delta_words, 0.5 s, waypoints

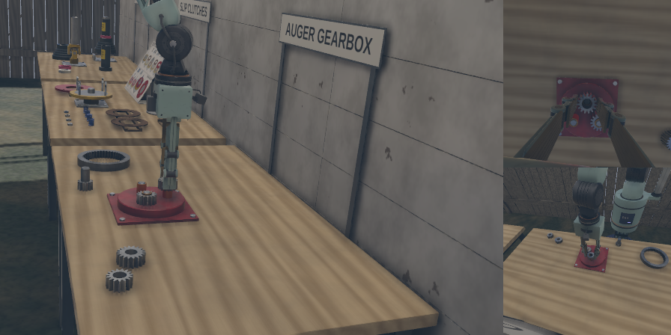R -171 459 1370, 0 100 0, 26 0 -97, 49. Camera 546, 3 29 96, 100 -10 0

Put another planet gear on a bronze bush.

R down 13 close 9
